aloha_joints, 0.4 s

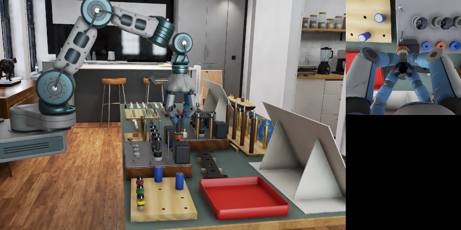R joints 70 -52 22 93 1 65 -40, 502 -283 224, 0 -1 -100, 93 36 0, 27, tips 0 -23 156, 22 0 157, 0 23 157, -23 0 157. Torso joints 591. Base. Camera -113 -1197 470, 53 82 -21, 84 -54 2
[1.220, -0.909, 0.378, 1.628, 0.014, 1.135, -0.697, 0.17, 0.000, -0.023, 0.156, 0.022, 0.000, 0.157, 0.000, 0.023, 0.157, -0.023, 0.000, 0.157, 0.591, 0.000, 0.000, 0.000]

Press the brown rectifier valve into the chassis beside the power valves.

[1.099, -0.989, 0.421, 1.561, 0.005, 1.159, -0.491, 0.08, 0.000, 0.007, 0.137, -0.023, 0.000, 0.120, 0.000, -0.023, 0.120, 0.022, 0.000, 0.121, 0.591, 0.000, 0.000, 0.000]
